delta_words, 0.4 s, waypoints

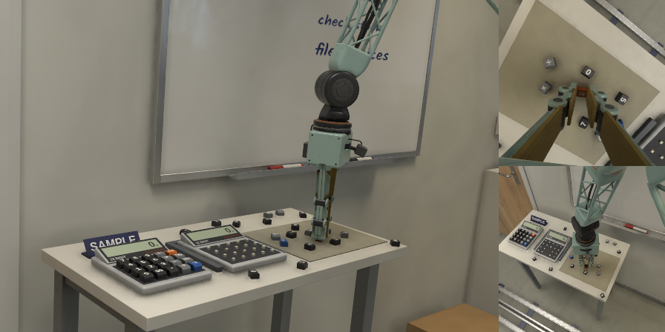R 206 414 1451, -1 100 0, -35 0 -94, 19. Base. Camera 1248, 1 19 98, 100 -8 0

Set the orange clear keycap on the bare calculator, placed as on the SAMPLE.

R up 13 ccw 1 tipright 1 close 19 B500500500
